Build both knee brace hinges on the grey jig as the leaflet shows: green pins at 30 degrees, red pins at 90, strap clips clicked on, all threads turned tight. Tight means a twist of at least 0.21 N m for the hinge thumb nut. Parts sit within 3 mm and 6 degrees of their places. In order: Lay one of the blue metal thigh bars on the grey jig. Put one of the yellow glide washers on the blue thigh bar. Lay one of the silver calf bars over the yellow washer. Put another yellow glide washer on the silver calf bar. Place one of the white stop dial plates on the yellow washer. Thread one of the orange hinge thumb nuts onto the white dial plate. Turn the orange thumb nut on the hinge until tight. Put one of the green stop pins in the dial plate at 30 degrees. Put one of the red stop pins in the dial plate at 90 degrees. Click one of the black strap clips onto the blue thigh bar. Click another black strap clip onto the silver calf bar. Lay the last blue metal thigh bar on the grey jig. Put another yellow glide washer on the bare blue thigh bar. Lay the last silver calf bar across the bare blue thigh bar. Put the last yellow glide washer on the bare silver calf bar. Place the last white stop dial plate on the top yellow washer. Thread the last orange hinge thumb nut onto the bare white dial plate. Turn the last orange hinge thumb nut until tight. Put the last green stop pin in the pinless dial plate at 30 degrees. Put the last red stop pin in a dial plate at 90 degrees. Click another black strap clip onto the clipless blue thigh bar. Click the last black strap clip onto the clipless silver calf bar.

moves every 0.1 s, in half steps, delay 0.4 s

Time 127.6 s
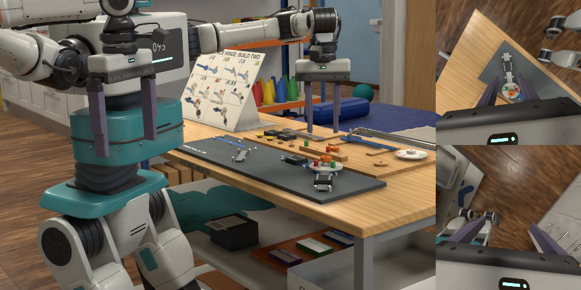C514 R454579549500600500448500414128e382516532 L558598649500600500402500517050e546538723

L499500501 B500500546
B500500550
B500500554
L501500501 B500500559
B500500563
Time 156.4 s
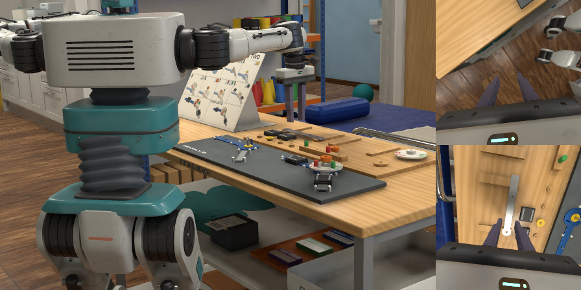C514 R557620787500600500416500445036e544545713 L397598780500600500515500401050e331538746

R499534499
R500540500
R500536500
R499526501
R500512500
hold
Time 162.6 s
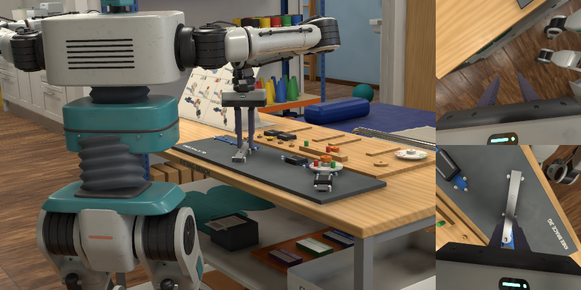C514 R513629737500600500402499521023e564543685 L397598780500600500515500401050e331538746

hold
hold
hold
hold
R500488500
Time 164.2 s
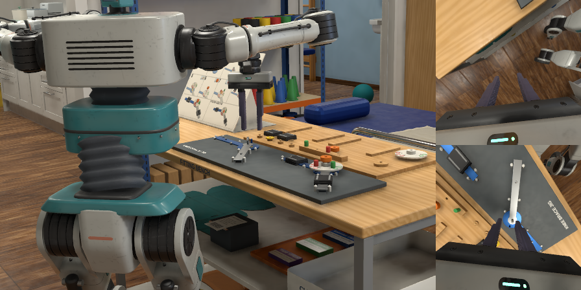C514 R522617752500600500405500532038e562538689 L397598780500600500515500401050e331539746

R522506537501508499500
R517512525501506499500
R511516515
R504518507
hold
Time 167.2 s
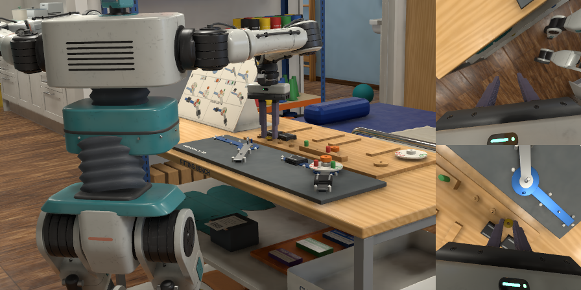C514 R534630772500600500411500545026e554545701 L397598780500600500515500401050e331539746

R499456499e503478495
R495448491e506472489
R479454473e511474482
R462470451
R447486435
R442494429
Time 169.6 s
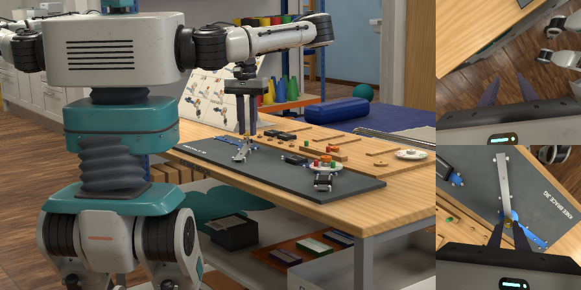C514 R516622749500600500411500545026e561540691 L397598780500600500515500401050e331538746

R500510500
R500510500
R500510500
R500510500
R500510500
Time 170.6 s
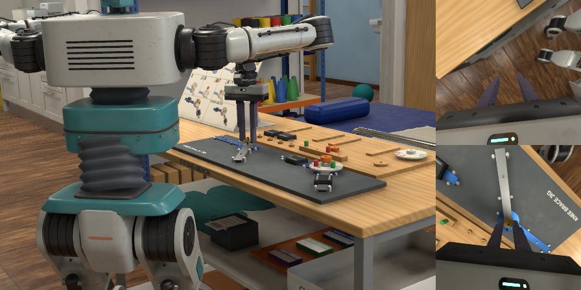C514 R516627749500600500411500545026e561542692 L397598780500600500515500401050e331538746

R500504500500500500508e500494500
hold
hold
hold
hold
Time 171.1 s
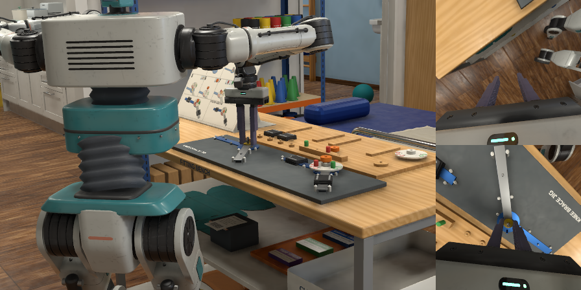C514 R516629749500600500411500545026e560542692 L397598780500600500515500401050e331538746

hold
hold
R500500500
hold
hold
hold
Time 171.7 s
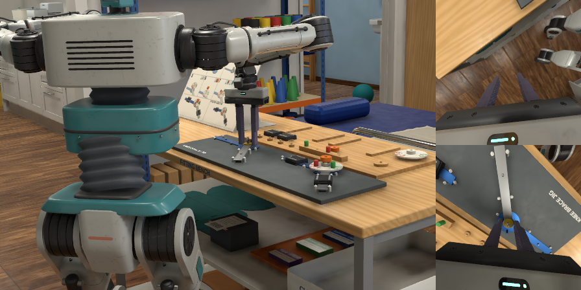C514 R516629749500600500411500545034e560542692 L397598780500600500515500401050e331538746

R500486500
R500472500500500500504
R504456499
R513448494
R541458482
R571474471
R597488461
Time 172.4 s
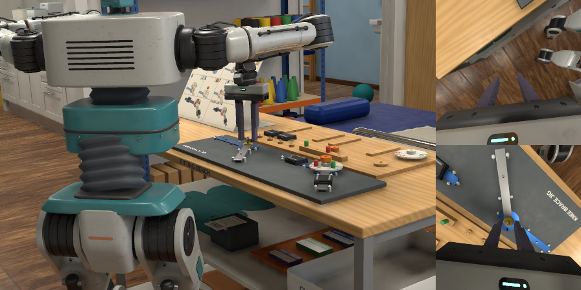C514 R516623749500600500411500545034e561540691 L397598780500600500515500401050e331538746

R613496455
R619500453
R619502453
R619502453
R619500453
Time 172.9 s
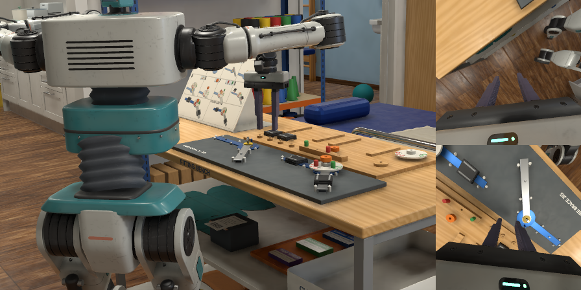C514 R537617741500600500411500545038e568540672 L397598780500600500515500401050e331538746

R617500451
R617502451
R619502453
R619500453
R619500453
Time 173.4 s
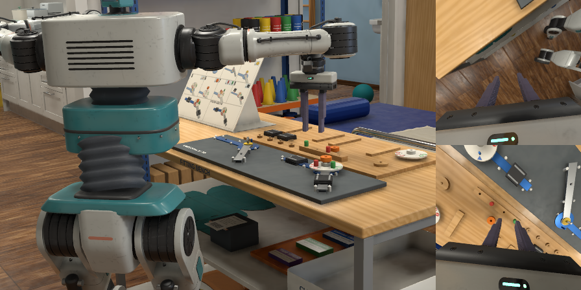C514 R567617729499600500411499545038e569543655 L397598780500600500515500401050e331538746

R619500453
R617500454
R610500458
R590502465e502490536 Le501500499
R571502474
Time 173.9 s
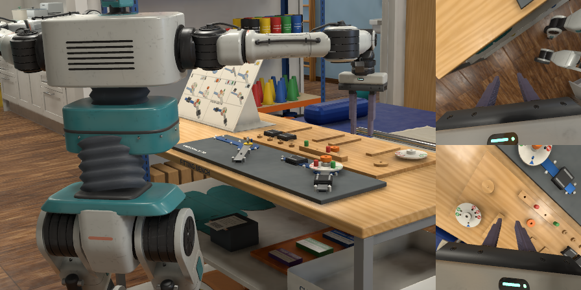C514 R604617714499600500411499545038e569544647 L397598780500600500515500401050e331538746

R550504484
R532510490
R519514497
R510518496
R504512499
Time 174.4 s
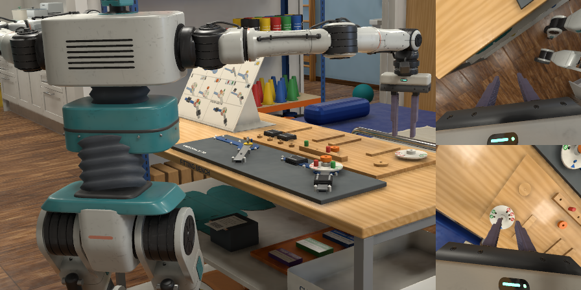C514 R626618704499600500411499545038e569543656 L397598780500600500515500401050e331538746

hold
hold
hold
hold
hold
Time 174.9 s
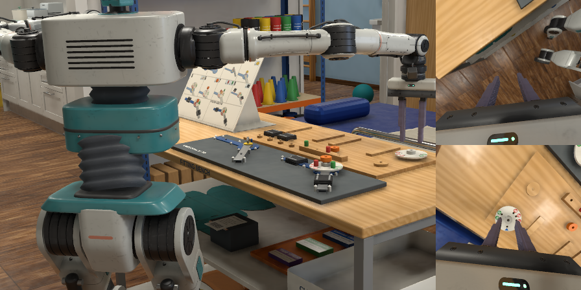C514 R629621704500600500411500545038e569544659 L397598780500600500515500401050e331538746

hold
R500508500
R500518500
R500528500
R501534499
R501530499
R500520500
hold
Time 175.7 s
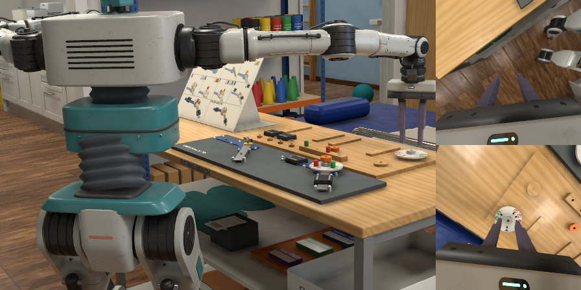C514 R629623704500600500411500545038e569545659 L397598780500600500515500401050e331538746

R500502500
R500500500500500500462
hold
hold
hold
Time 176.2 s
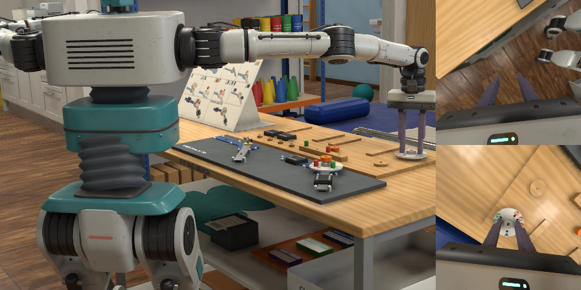C514 R629629703500600500411500545038e569546660 L397598780500600500515500401050e331538746

hold
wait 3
R500488500
R500474500
R497458500
R490450504
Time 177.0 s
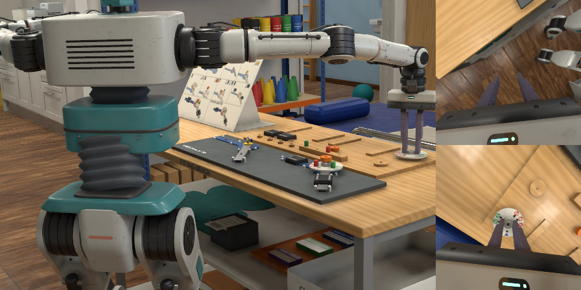C514 R629629703500600500411500545024e569546660 L397598780500600500515500401050e331538746

R468456512
R441470524
R416484535
R396494543
R387500545
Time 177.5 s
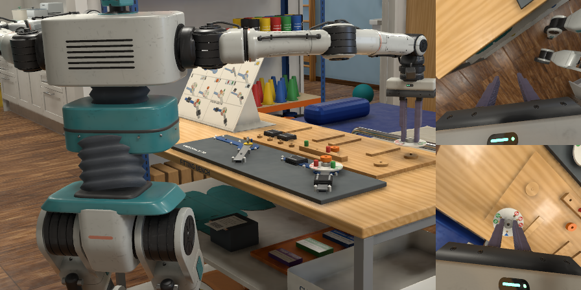C514 R627619704500600500411500545024e569544657 L397598780500600500515500401050e331538746

R386500546
R386500546
R386502546
R384502545
R386500546
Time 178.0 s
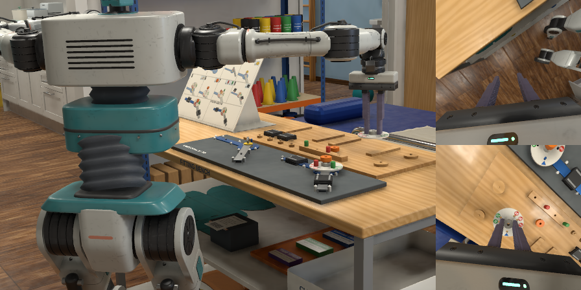C514 R598616716501600500411501545024e569544647 L397598780500600500515500401050e331538746

R386500546e502488541 Le501500499
R386502546e500484551
R388498546e497484559
R387500545
R388498546
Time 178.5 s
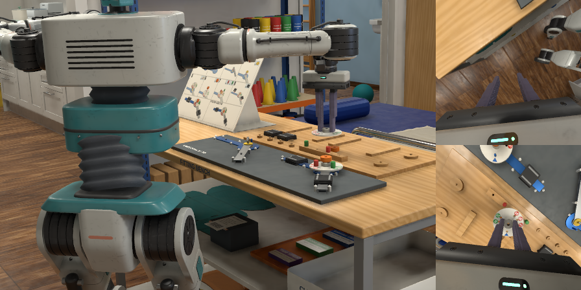C514 R567616729501600500411501545024e569543654 L397598780500600500515500401050e331538746

R390500545
R397502541501498501500
R412500536e478484568
R435500526e480488553
R457502517
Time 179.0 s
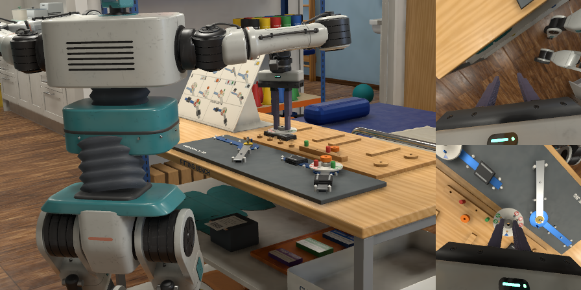C514 R535616741501600500411501545024e567539674 L397598780500600500515500401050e331539746

R472504511
R481506509
R484510506
R487512506
R493514504
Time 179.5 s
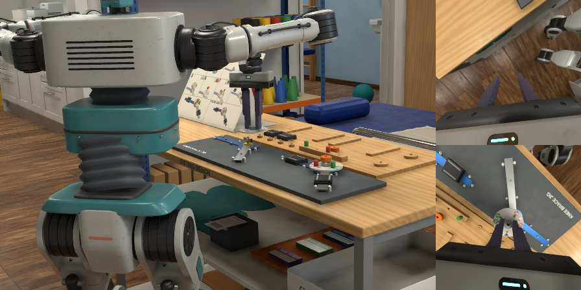C514 R519617748500600500410500544024e562537688 L397598780500600500515500401050e331539746

R499514501
R500508500
hold
hold
hold
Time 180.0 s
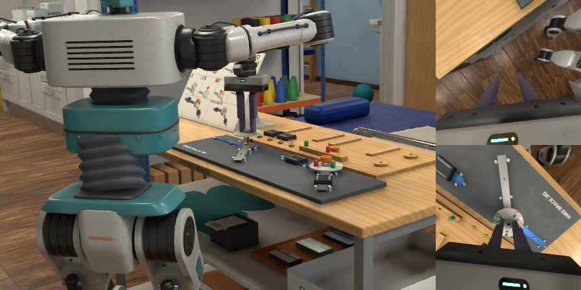C514 R516620749500600500410500544024e561538690 L397598780500600500515500401050e331539746

R500500500
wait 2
R500502500
R499506499
R499510499
R500510500
R501510501
R500510500
R500510500
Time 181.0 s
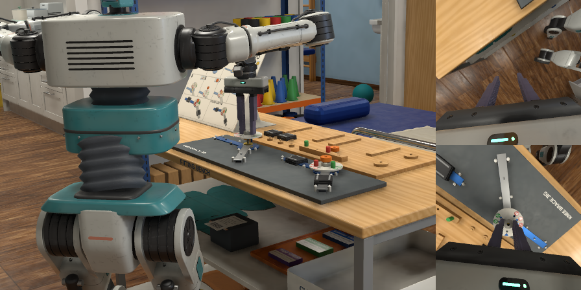C514 R516621749500600500410500544024e561539691 L397598780500600500515500401050e331539746

R500510500
R500512500
R500512500
R500510500
R500508500
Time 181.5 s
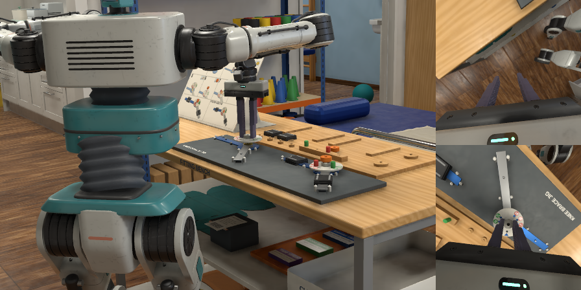C514 R516624749500600500410500544024e561540691 L397598780500600500515500401050e331539746

R500508500500500500510
R500504500500500500508
R500500500
hold
hold
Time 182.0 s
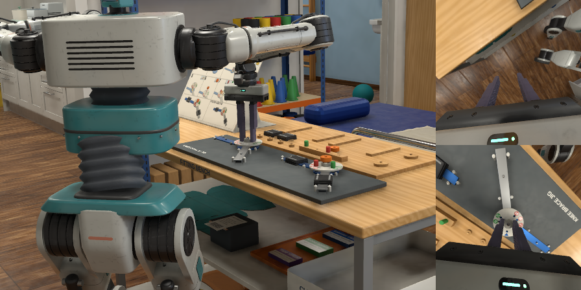C514 R516627749500600500410500544024e561541692 L397598780500600500515500401050e331539746

hold
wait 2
R500486500
R501472499500500500510
R510460496500496500500
R523456493500488500500
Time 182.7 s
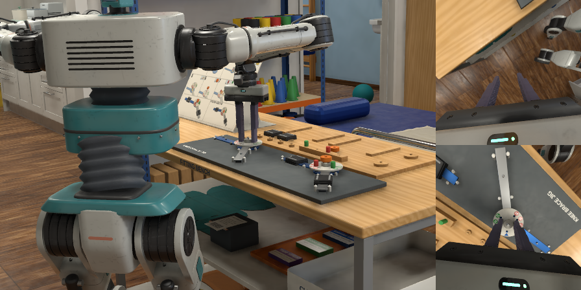C514 R516627749500600500410500544032e561541692 L397598780500600500515500401050e331539746

R552466483500474500500
R581482473500462500500
R602494464500452500500
R615498461500446500500
R620500460499444499500
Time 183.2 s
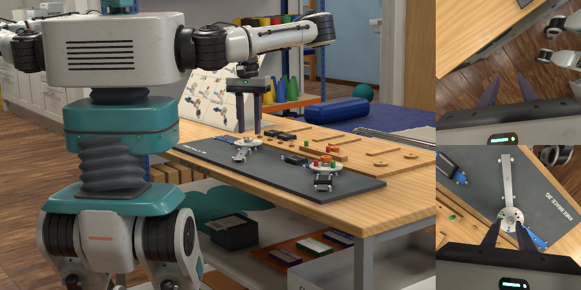C514 R520618748500600501407500538042e563538685 L397598780500600500515500401050e331539746

R620502460499442499500
R618502461499444499500
R611500462499448499500
R591500470499456499500
R571502477501464499500
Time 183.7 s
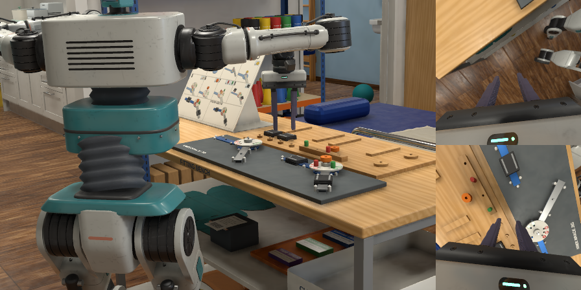C514 R550617738500600501400500490042e569542663 L397598780500600500515500401050e331539746

R550506484501474499500
R533510489499484499500
R517514495499490499500
R509518498
hold
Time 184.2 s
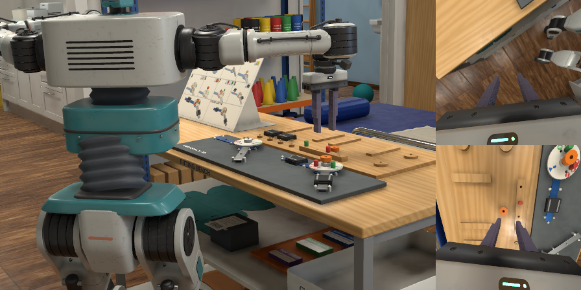C514 R575617729499600501413500451042e569544654 L397598780500600500515500401050e331539746

R500504500
hold
R500500500
hold
hold
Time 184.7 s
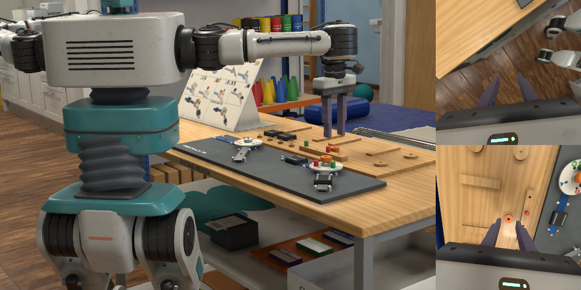C514 R579620728500600500416500445042e569544654 L397598780500600500515500401050e331539746

R500506500
R500514500
R499524499
R499532499
R500534500e500496506 Le501500499
R500534500
R501524501
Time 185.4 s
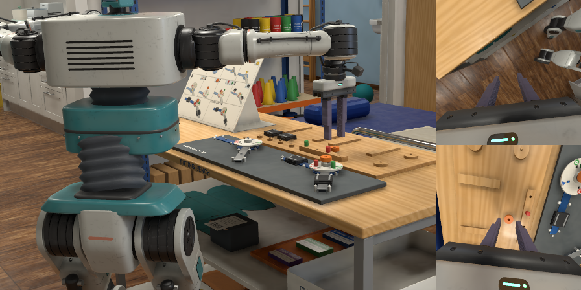C514 R579623728500600500416500446042e569544654 L397598780500600500515500401050e331539746

R501518499
R500508500
hold
hold
R500500500500500500460
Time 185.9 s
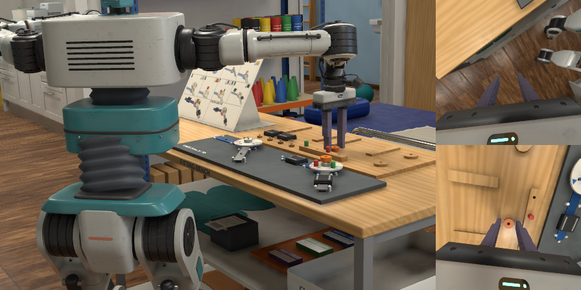C514 R579631728500600500416500446042e569544656 L397598780500600500515500401050e331539746

R500500500500500500460
R500500500500500500460
R500500500500500500468
hold
hold
hold
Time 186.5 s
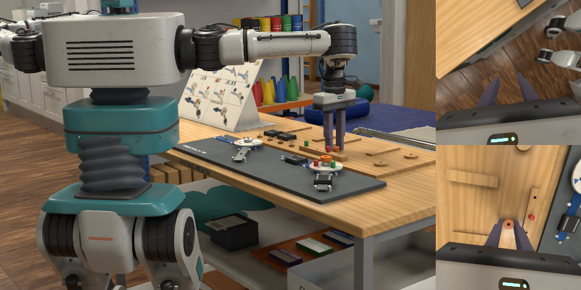C514 R579631728500600500416500446029e569544656 L397598780500600500515500401050e331539746

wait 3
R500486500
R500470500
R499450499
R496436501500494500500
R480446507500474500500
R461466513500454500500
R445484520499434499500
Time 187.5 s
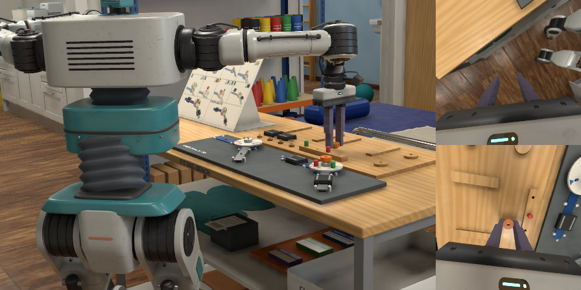C514 R579625728500600500416500446029e569544654 L397598780500600500515500401050e331539746

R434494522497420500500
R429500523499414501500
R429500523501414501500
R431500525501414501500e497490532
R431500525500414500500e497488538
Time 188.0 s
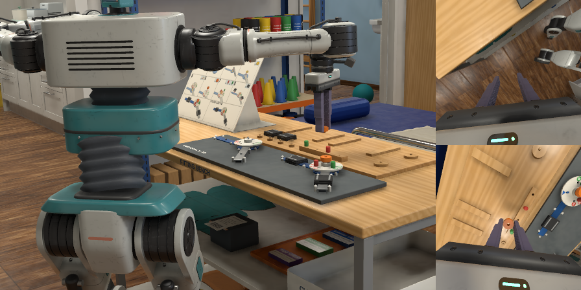C514 R567616732501600500452500412030e569543657 L397598780500600500515500401050e331539746

R428500524500414500500e495492542
R428502524499414501500e493490544
R429500523499414501500
R429500523500416500500
R429500523501416501500
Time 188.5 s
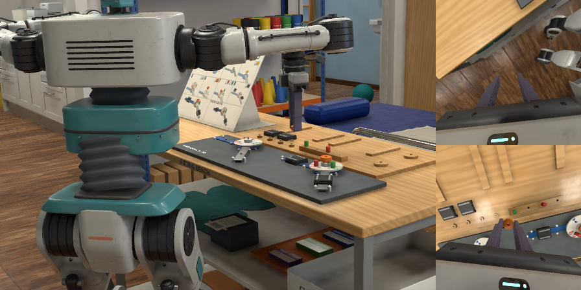C514 R547616738501600500534500406029e569541667 L397598780500600500515500401050e331539746

R432500523501414501500
R436500522500420500500
R442500520500432500500
R457502515500448500500e485494535
R471504510500464500500e490494522
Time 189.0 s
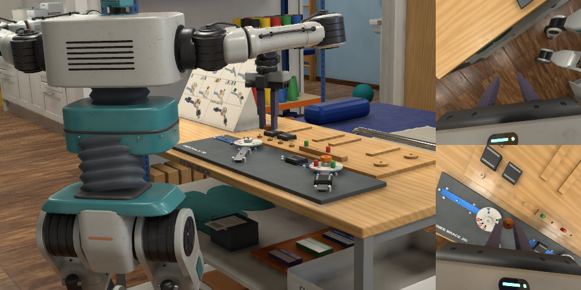C514 R528616745500600500592500461029e565539680 L397598780500600500515500401050e331539746

R480510507501476501500e494500514
R486516505500482503500
R493516501500490500500
R499514501
R500510500500500500500
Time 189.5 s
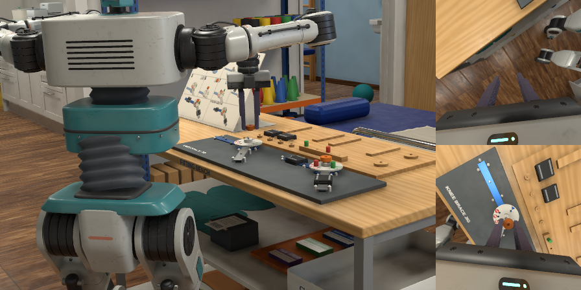C514 R517618749500600501600500506029e562538689 L397598780500600500515500401050e331539746

hold
R500500500
hold
hold
R501502501
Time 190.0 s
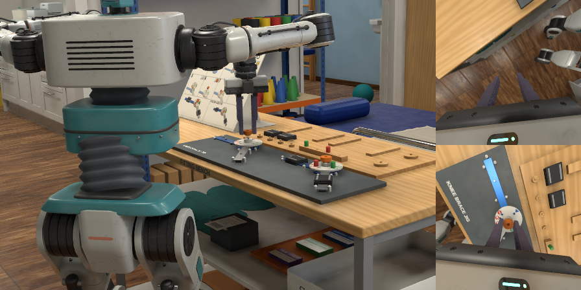C514 R516621749500600500599500511029e561540690 L397598780500600500515500401050e331539746

R501506501
R500510500
R500510500
R500506500
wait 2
R500502500500538500500
R500502500500578500500
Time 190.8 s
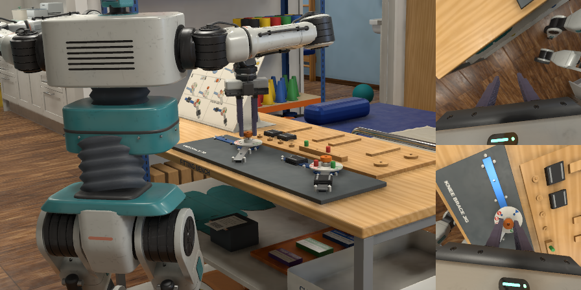C514 R516623749500600500599500511029e561540691 L397598780500600500515500401050e331539746

R500502500500598500500e500498500
R500502500500610500500
R500502500500616500500
R501502499500618500500
R501502499500618500500e499494501
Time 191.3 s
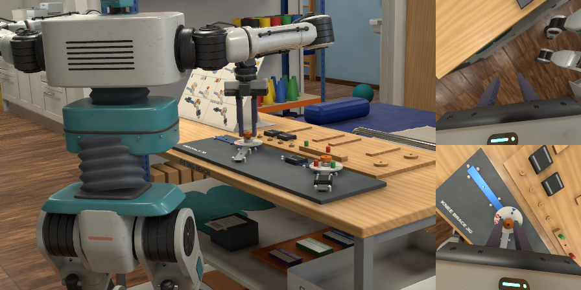C514 R516623749500600500593500463029e561540691 L397598780500600500515500401050e331539746

R501502499500616500500
R500500500500616500500
R500500500500616500500
R500500500500618500500
R500500500500618500500e500496500
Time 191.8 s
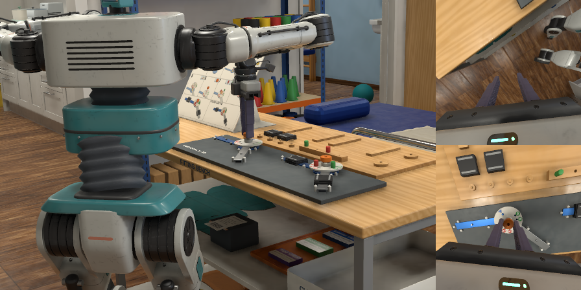C514 R516623749500600500507500400029e561540691 L397598780500600500515500401050e331539746

R500500500500616500500
R500500500500616500500
R499500499500618500500
R499500499500618500500e500496500
R501500499500616500500
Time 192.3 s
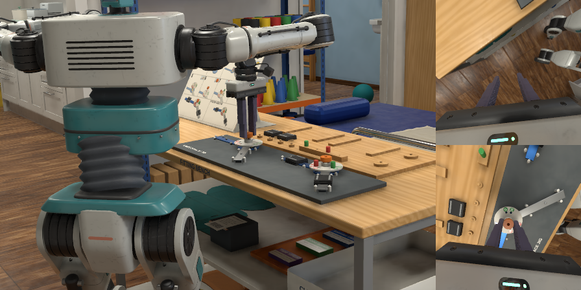C514 R516623749500600500413500450029e561540691 L397598780500600500515500401050e331539746

R500500500500616500500
R500500500500616500500
R500500500500616500500e499494501
R500500500500618500500
R500500500500616500500
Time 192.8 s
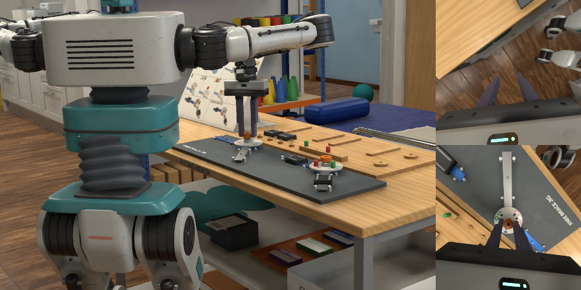C514 R516623749500600500417500556029e561541691 L397598780500600500515500401050e331538746

R501500501500604500500
R501500501500586500500
R500500500500550500500
R500500500500518500500
hold
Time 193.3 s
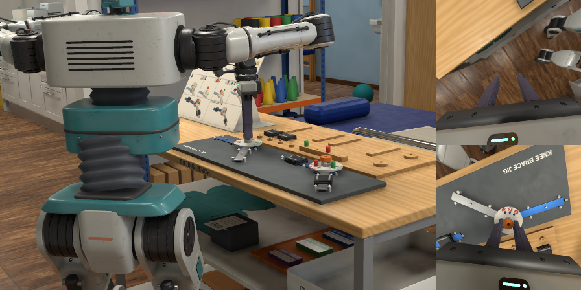C514 R516623749500600500501500600029e561540691 L397598780500600500515500401050e331539746

hold
R500500500500500500510
R500500500500500500507
hold
hold
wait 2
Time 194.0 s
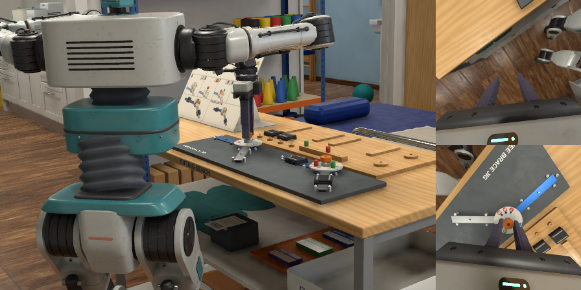C514 R516623749500600500533500594029e561541691 L397598780500600500515500401050e331539746

R500500500500494500500
R500500500500462500500
R500500500500428500500e500496500
R500500500500404500500
R500500500500390500500
